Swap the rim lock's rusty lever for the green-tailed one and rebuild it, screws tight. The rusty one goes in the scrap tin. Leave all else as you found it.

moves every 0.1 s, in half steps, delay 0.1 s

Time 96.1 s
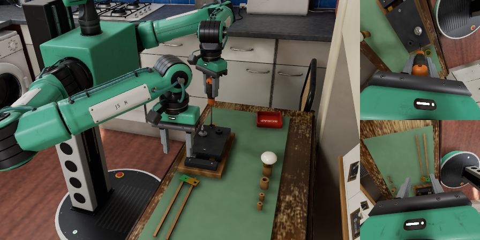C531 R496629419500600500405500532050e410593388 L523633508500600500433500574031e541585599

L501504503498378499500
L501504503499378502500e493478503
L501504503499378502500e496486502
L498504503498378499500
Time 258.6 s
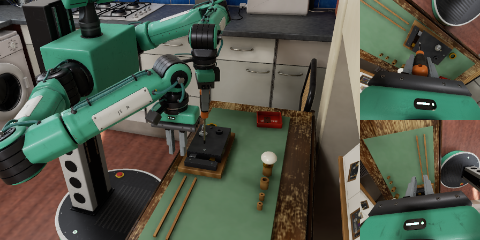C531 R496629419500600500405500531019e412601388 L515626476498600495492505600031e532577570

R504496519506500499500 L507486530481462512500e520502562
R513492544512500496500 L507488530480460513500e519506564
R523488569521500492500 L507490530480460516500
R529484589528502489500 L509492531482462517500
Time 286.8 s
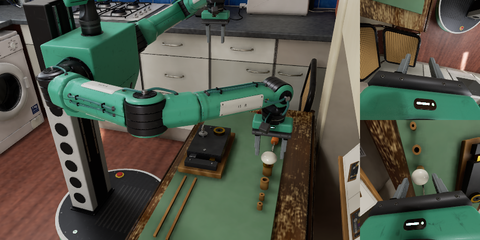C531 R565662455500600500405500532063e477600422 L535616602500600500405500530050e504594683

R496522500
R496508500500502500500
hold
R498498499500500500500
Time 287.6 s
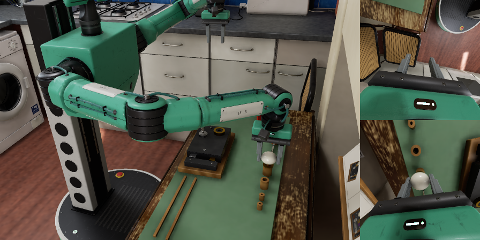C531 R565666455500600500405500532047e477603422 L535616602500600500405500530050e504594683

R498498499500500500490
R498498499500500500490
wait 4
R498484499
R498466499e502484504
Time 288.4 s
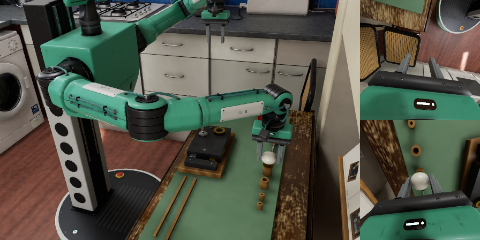C531 R565666455499600500405499532047e478603423 L535616602500600500405500530050e504594683

R497440501e496468502
R492422505e496462502
R480428520e493462500
R466444538e490472496
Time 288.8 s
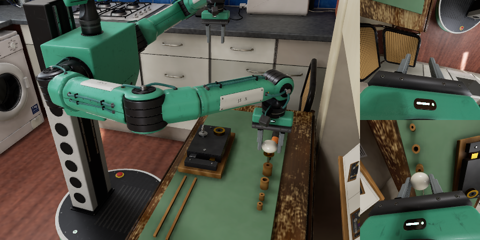C531 R564654456500600500405500533047e477597423 L535616602500600500405500530050e503594683

R450468561e489486491
R439486575e489490491
R431496582e493490496
R430498584e495494497
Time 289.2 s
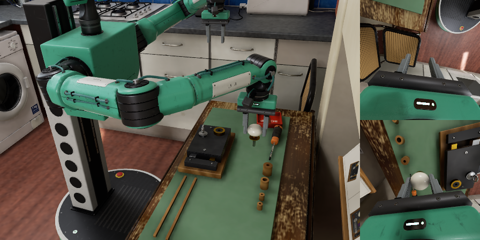C531 R553648469500600500405500532047e474592421 L535616602500600500405500530050e503594683

R429498585e501492503
R430500584e506492509
R433500583e510494514
R437498576e513492517
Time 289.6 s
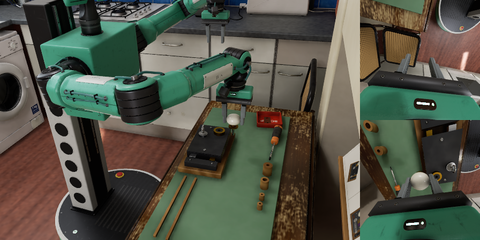C531 R539648488500600500405500533047e474589421 L535616602500600500405500530050e503594683

R452498557
R470498536
R485498516
hold
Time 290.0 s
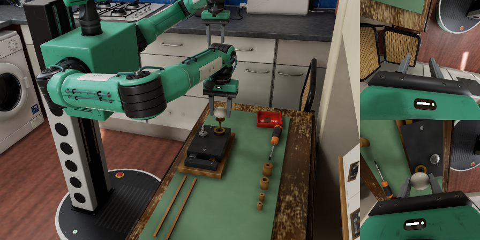C531 R531648499499600500405500533047e476588424 L535616602500600500405500530050e504594683

hold
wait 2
R497502498499498497500
R497506498
R497508498
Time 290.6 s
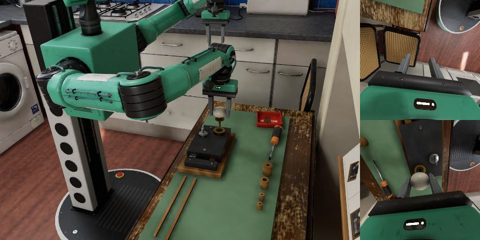C531 R531649499500600500405500532047e476588424 L535616602500600500405500530050e504594683

R497508498
R498508499
R498508499
R498508499
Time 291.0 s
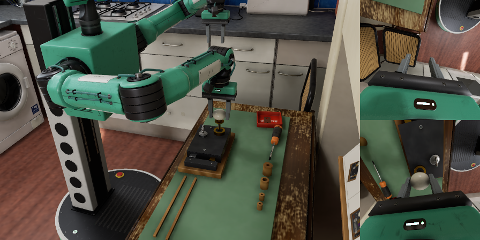C531 R530651499500600500405500532047e476589423 L535616602500600500405500530050e504594683

R498508499
R498508499
R498508499
R498508499
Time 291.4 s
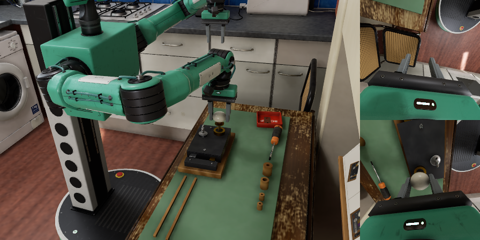C531 R530653499500600500405500532047e476591423 L535616602500600500405500530050e504594683

R498510499
R498510499
R498508499
R498508499
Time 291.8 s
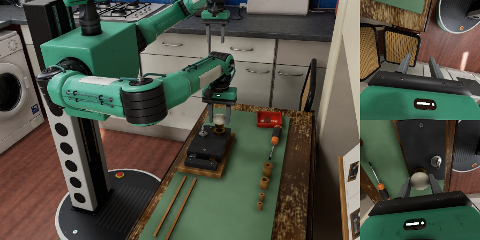C531 R530656499500600500405500532047e477592423 L535616602500600500405500530050e504594683

R498508499
R498508499
R498508499
R498508499
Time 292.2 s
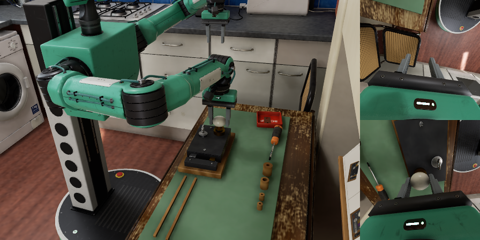C531 R530658499500600500405500532047e477593423 L535616602500600500405500530050e504594683

R498508499
R498508499
hold
R498498499
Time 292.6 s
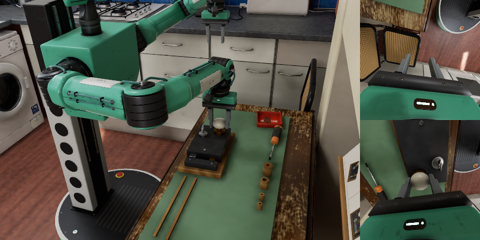C531 R530660499500600500405500532047e477594423 L535616602500600500405500530050e504594683

hold
hold
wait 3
R498498499500500500516
hold
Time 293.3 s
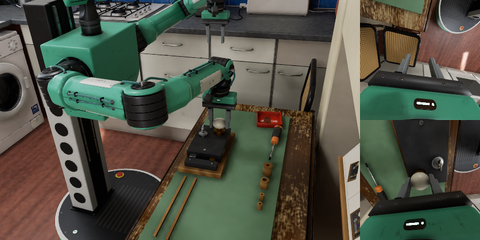C531 R530660499500600500405500532047e477594423 L535616602500600500405500530050e504594683

hold
hold
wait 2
R497486498
R497468498
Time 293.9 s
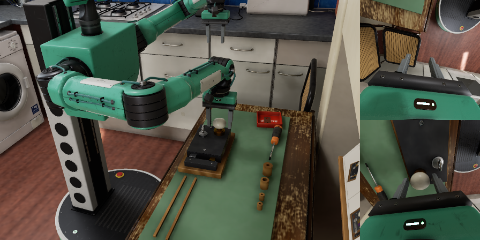C531 R531660499500600500405500532063e477594423 L535616602500600500405500530050e504594683

R495444497
R490424494
R475422480
R458430466e459464467
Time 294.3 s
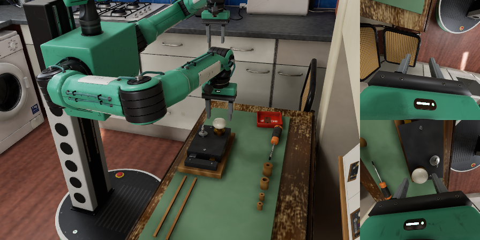C531 R529647498500600500405500532063e474588421 L535616602500600500405500530050e504594683

R441444451e446470454
R431452444e438478449
R429458443
R434462447
